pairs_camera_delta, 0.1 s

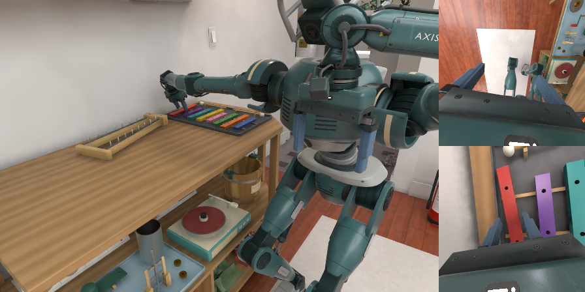R -207 -213 1576, 23 59 77, 84 27 -47, 44. L 192 13 509, 4 91 41, -65 -29 70, 110. Base. Camera 476, -4 -91 -41

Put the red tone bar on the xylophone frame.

R: position x=+0 y=+8 z=+3 rotation rx=+0.0 ry=-0.1 rz=+0.0 | L: position x=+0 y=+0 z=+0 | base forward=+0 left=+0 turn_left=+0.0
